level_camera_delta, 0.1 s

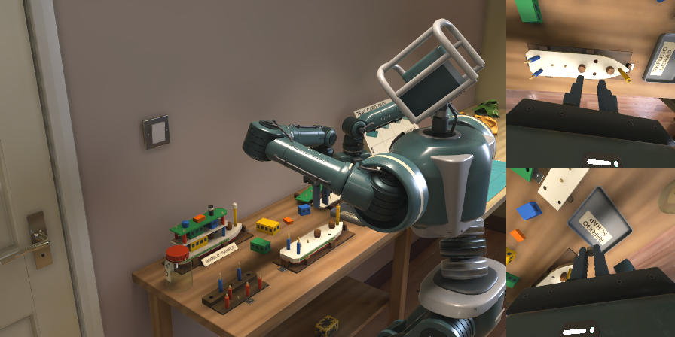R 313 694 1613, 0 100 1, 96 0 27, 13. L 192 670 1444, -1 100 1, 79 0 62, 26. Base. Camera 817, -1 36 93, 100 2 0

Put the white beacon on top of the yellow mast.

R483489468499482500488 L459500463499512501500 B500500500
